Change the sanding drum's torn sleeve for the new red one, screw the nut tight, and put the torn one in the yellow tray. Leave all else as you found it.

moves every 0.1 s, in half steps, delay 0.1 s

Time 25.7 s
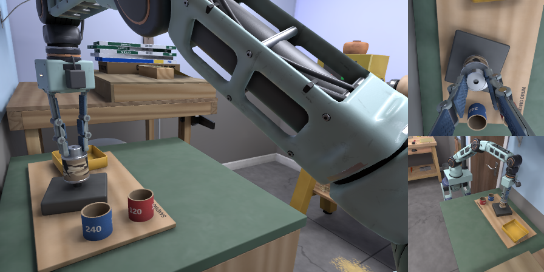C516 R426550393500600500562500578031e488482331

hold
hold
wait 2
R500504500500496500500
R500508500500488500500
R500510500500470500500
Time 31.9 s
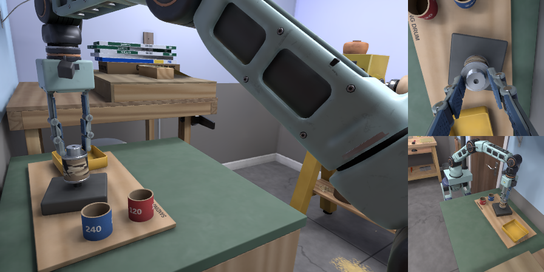C516 R426549393500600500420500440041e495480339

R500500500500618500500
R500502500500616500500
R501500501501616499500
R500500500501620499500
R499500499500620500500
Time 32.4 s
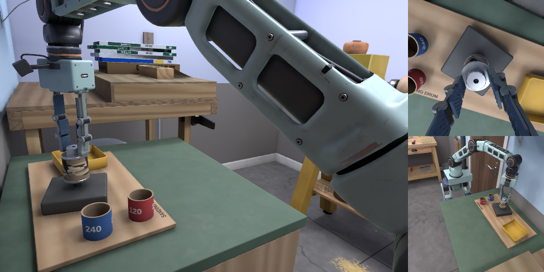C516 R426549393500600500411500546041e492480336

R500500500500618500500
R500500500501618499500
R499500499501616499500
R500500500500618500500
R500500500500618500500
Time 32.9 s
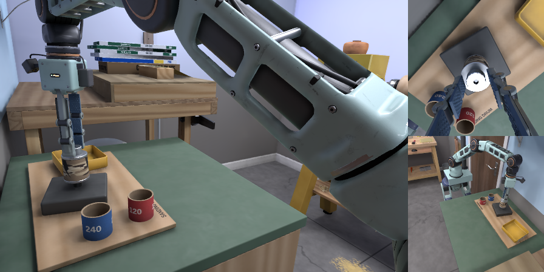C516 R426549393500600500502500600041e489481333

R500500500500610500487
R499500499500570500500
hold
hold
R500500500500492500500
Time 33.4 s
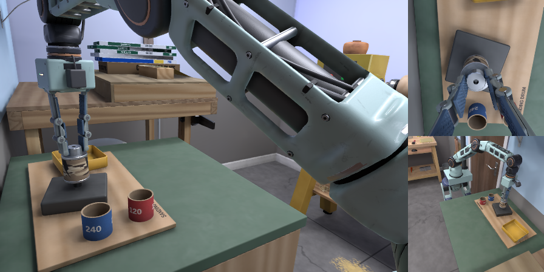C516 R426549393500600500562500578031e488482331

R500500500500450500496
R500500500500404500500
R500500500500386500500
R500500500500384500500
R501500501499384501500
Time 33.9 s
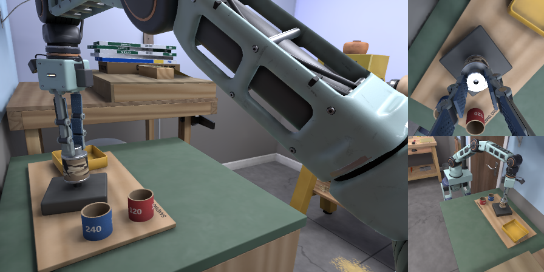C516 R426549393501600500496500600031e489481332

R501500501499384501500
R501500501499384501500
R501500501500382500500
R501500501500384500500
R501500501500382500500
